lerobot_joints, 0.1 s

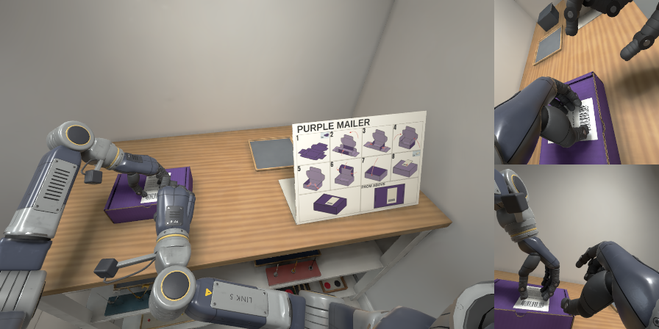R joints -21 27 -51 96 -65 -74 90, 489 124 168, 81 26 -52, 58 -26 77, 40, tips 15 9 124, 15 84 125, 7 43 74, -10 40 66, -22 39 60. L joints 32 62 -44 65 72 -93 -54, 577 187 94, -1 3 -100, -30 95 3, 34, tips 15 -23 124, 21 -73 126, 3 -73 126, -13 -71 122, -28 -73 109. Torso joints 529. Base. Head -10 42. Camera 117 -13 577, 73 -13 -67, -17 -98 0
{"right_j1.pos": -20.7, "right_j2.pos": 26.5, "right_j3.pos": -50.9, "right_j4.pos": 96.1, "right_j5.pos": -64.6, "right_j6.pos": -74.4, "right_j7.pos": 89.5, "right_grip.pos": 41, "right_thumb_x.pos": 14.9, "right_thumb_y.pos": 9.0, "right_thumb_z.pos": 123.9, "right_index_x.pos": 15.0, "right_index_y.pos": 83.9, "right_index_z.pos": 125.2, "right_middle_x.pos": 6.5, "right_middle_y.pos": 43.4, "right_middle_z.pos": 74.2, "right_ring_x.pos": -9.6, "right_ring_y.pos": 40.1, "right_ring_z.pos": 66.0, "right_little_x.pos": -21.6, "right_little_y.pos": 39.3, "right_little_z.pos": 59.5, "left_j1.pos": 31.8, "left_j2.pos": 62.1, "left_j3.pos": -43.6, "left_j4.pos": 65.4, "left_j5.pos": 72.0, "left_j6.pos": -93.4, "left_j7.pos": -54.5, "left_grip.pos": 36, "left_thumb_x.pos": 14.8, "left_thumb_y.pos": -23.5, "left_thumb_z.pos": 124.3, "left_index_x.pos": 21.1, "left_index_y.pos": -72.5, "left_index_z.pos": 125.6, "left_middle_x.pos": 3.4, "left_middle_y.pos": -72.9, "left_middle_z.pos": 126.4, "left_ring_x.pos": -12.5, "left_ring_y.pos": -70.9, "left_ring_z.pos": 121.6, "left_little_x.pos": -27.8, "left_little_y.pos": -73.2, "left_little_z.pos": 109.5, "t1.pos": 529.4, "forward.pos": 0.0, "left.pos": 0.0, "turn_left.pos": 0.0, "pan.pos": -10.1, "tilt.pos": 42.0}

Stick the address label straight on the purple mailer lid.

{"right_j1.pos": -20.8, "right_j2.pos": 26.5, "right_j3.pos": -51.0, "right_j4.pos": 96.1, "right_j5.pos": -64.7, "right_j6.pos": -74.4, "right_j7.pos": 89.6, "right_grip.pos": 41, "right_thumb_x.pos": 15.1, "right_thumb_y.pos": 8.8, "right_thumb_z.pos": 123.9, "right_index_x.pos": 15.0, "right_index_y.pos": 83.4, "right_index_z.pos": 125.2, "right_middle_x.pos": 6.5, "right_middle_y.pos": 43.3, "right_middle_z.pos": 74.2, "right_ring_x.pos": -9.7, "right_ring_y.pos": 40.6, "right_ring_z.pos": 65.6, "right_little_x.pos": -21.5, "right_little_y.pos": 39.3, "right_little_z.pos": 59.6, "left_j1.pos": 33.6, "left_j2.pos": 64.4, "left_j3.pos": -41.6, "left_j4.pos": 63.9, "left_j5.pos": 73.6, "left_j6.pos": -96.0, "left_j7.pos": -55.5, "left_grip.pos": 42, "left_thumb_x.pos": 14.8, "left_thumb_y.pos": -18.7, "left_thumb_z.pos": 124.3, "left_index_x.pos": 21.1, "left_index_y.pos": -75.0, "left_index_z.pos": 125.4, "left_middle_x.pos": 3.7, "left_middle_y.pos": -74.4, "left_middle_z.pos": 125.8, "left_ring_x.pos": -12.5, "left_ring_y.pos": -75.6, "left_ring_z.pos": 121.6, "left_little_x.pos": -27.8, "left_little_y.pos": -77.2, "left_little_z.pos": 109.5, "t1.pos": 529.6, "forward.pos": 0.1, "left.pos": 0.2, "turn_left.pos": 0.0, "pan.pos": -10.0, "tilt.pos": 42.0}
